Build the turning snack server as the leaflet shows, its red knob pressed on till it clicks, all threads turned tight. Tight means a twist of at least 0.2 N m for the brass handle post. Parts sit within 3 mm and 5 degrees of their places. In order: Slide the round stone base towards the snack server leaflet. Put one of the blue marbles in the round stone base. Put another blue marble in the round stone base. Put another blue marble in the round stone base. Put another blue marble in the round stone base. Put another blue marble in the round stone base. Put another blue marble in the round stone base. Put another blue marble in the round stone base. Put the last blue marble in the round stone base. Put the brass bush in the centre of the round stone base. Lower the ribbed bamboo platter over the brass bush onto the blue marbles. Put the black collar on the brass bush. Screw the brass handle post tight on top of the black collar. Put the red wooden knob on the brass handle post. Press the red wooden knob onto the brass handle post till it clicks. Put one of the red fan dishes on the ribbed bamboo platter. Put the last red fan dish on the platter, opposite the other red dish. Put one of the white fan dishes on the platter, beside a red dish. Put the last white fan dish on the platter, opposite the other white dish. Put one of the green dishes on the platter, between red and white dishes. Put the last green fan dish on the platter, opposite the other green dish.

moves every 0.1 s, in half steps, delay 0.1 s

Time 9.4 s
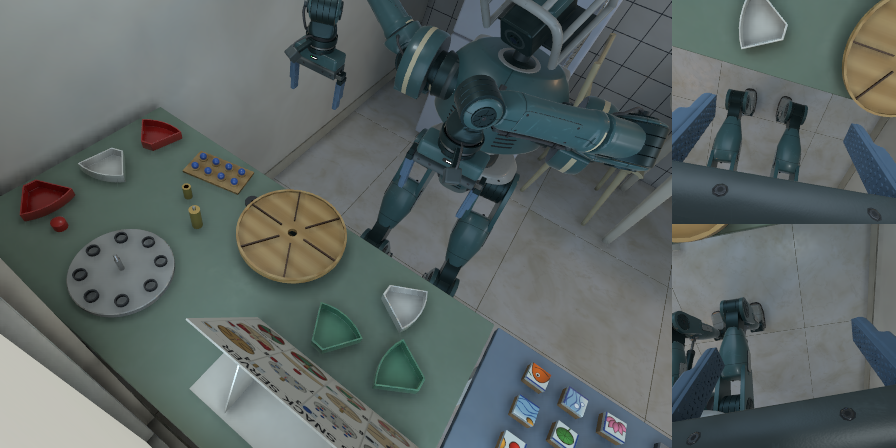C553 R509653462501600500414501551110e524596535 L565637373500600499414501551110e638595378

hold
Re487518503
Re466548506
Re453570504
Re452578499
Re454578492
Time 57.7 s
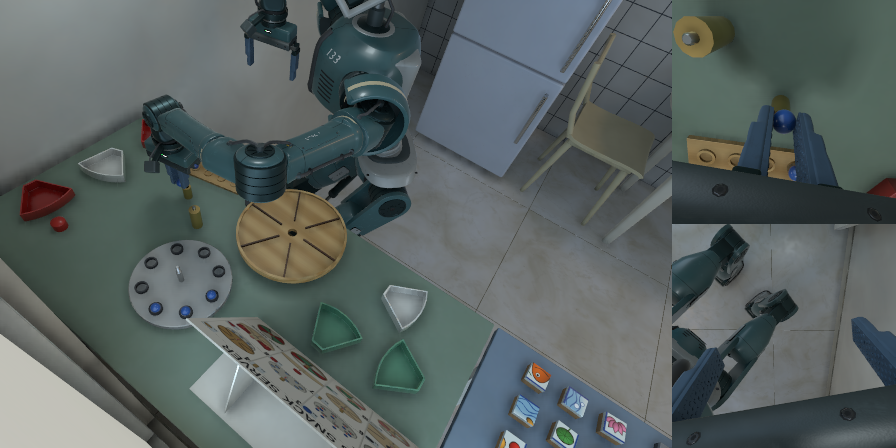C553 R480657489500600499407500536110e475587563 L425697410501600501409500542019e486628370

L461496370
L483496367
L500498365
L510498365
L514498366498500501500
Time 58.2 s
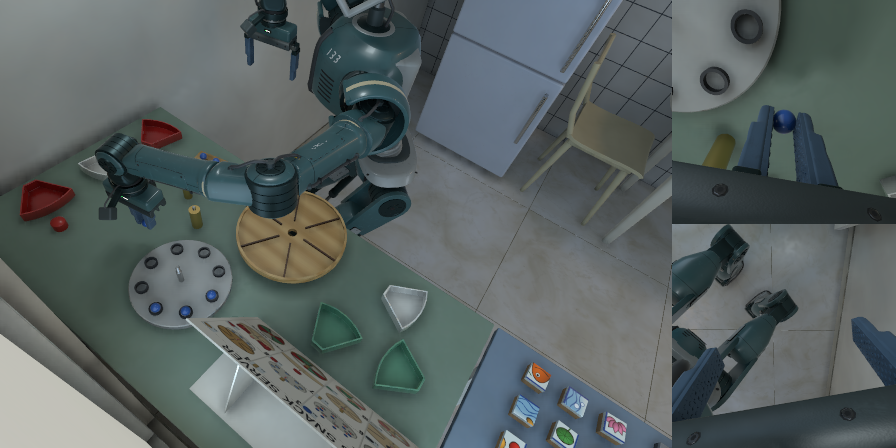C553 R480657489500600499407500536110e475587563 L421696379500600501409500542019e494632363

L516508375e527508482
L515524392e511508491
L509538431
L504542470
L500530494
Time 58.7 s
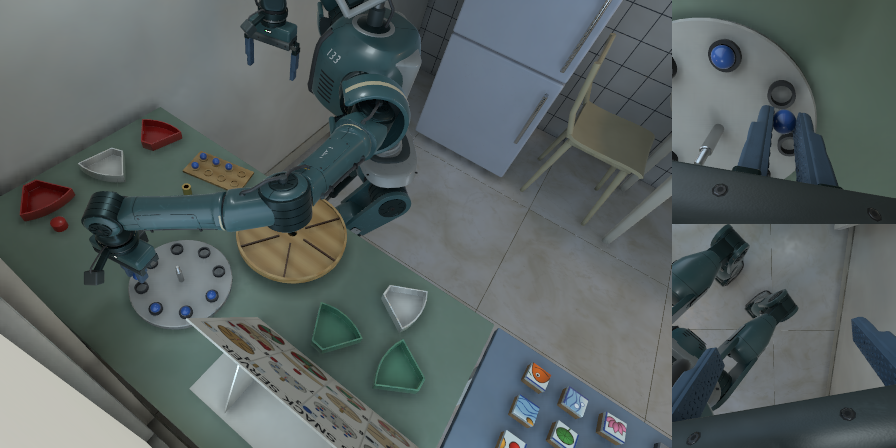C553 R480657489500600499407500536110e475587563 L424703353500600501409500542019e498635361

hold
hold
hold
hold
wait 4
L500512500
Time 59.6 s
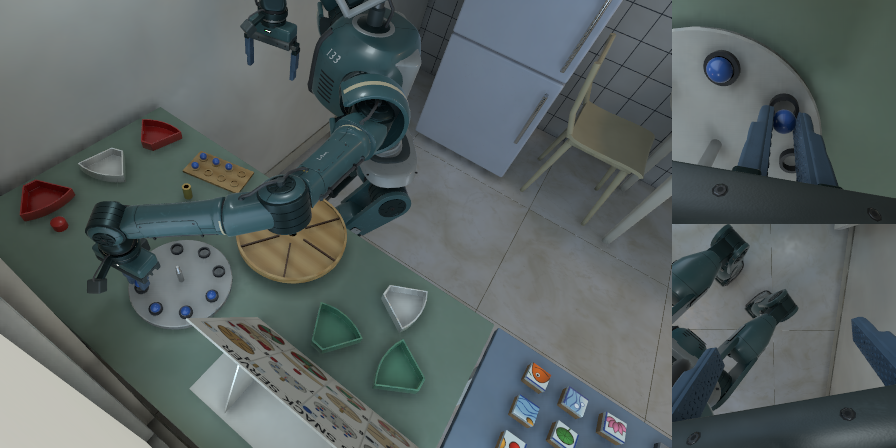C553 R480657489500600499407500536110e475587563 L424704353500600500409500542019e497635361

L499524498500500500512
L499520498
hold
hold
L500496503
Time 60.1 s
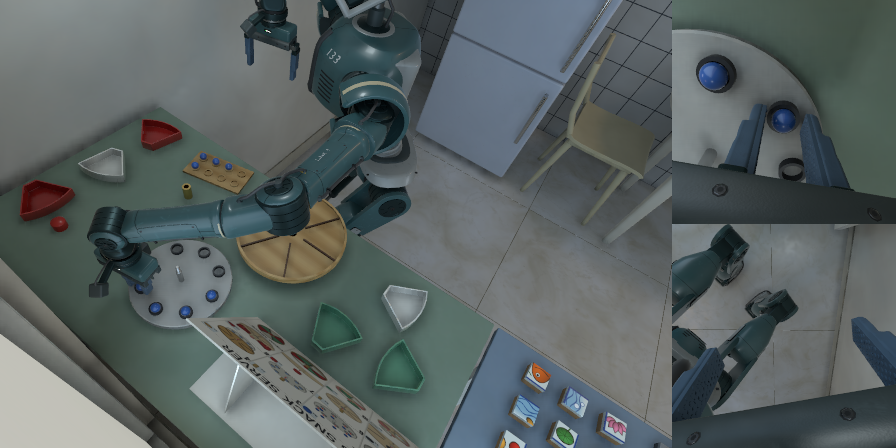C553 R480657489500600499407500536110e475587563 L424708353500600500409500542031e497637361

L500476506
L497452515
L488446553
L479456595
L473472621
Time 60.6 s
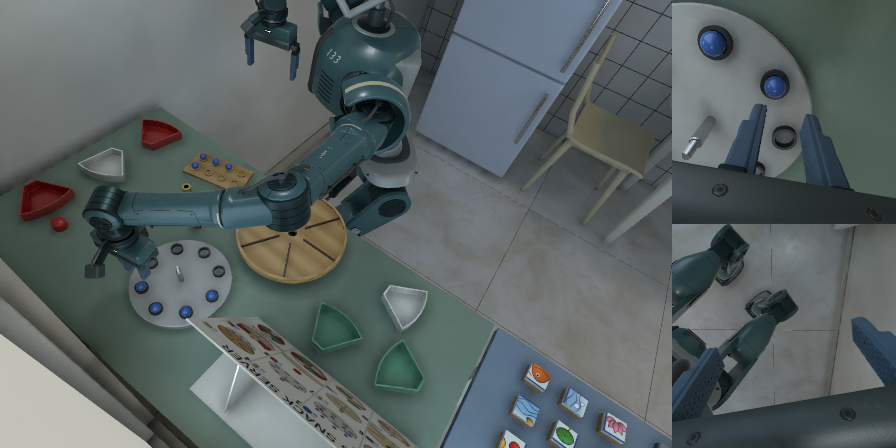C553 R480657489500600500407500536110e475587563 L421698363499600500409499542031e496633362

L474486629
L478490633e458484534
L486492634e459482535
L499490633e463484534
L510492634e466486534
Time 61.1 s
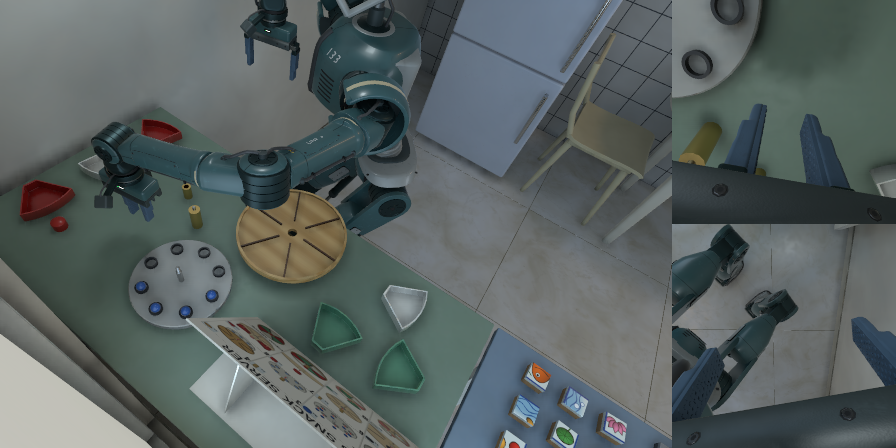C553 R480657489500600500407500536110e475587563 L417694402500600500409500542031e486629370

L523492634
L534490632502500499500
L543490627
L548494623
L548506614
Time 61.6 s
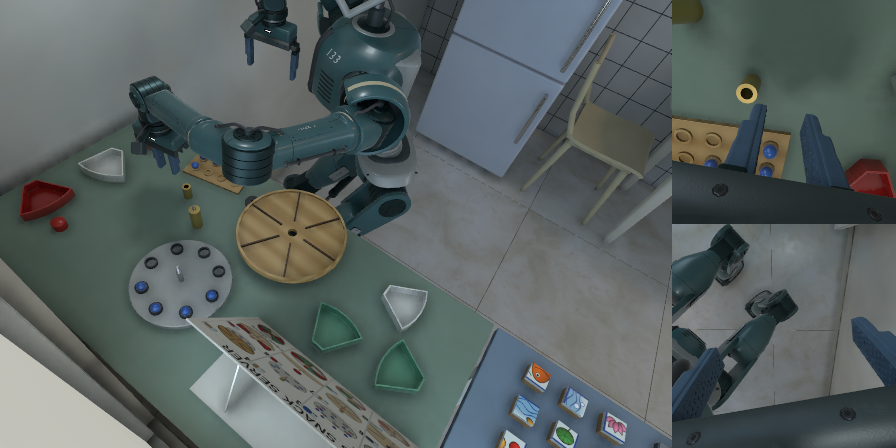C553 R480657489500600500407500536110e475587563 L426692432500600500409500542031e478625380

L545520601e468494546
L528534563
L511540528
L501530504
L500512500
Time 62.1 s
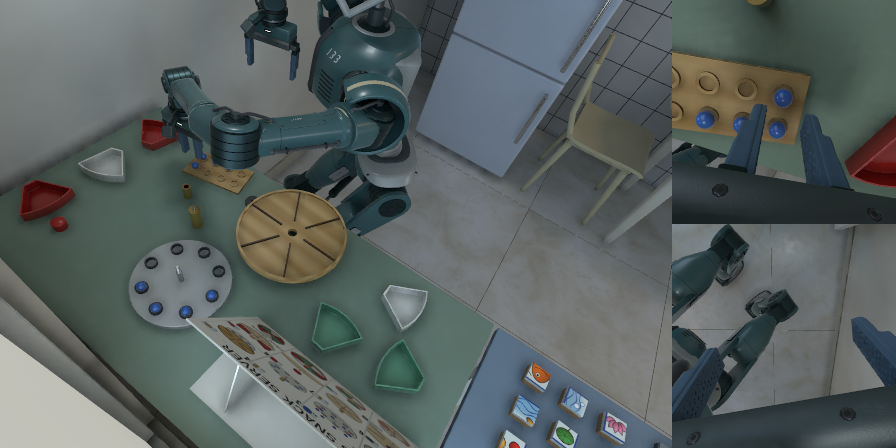C553 R480657489500600500407500536110e475587563 L432700447500600500409500542031e473627387

L500502500500500500500
hold
L499504498
L500522497
L502542499
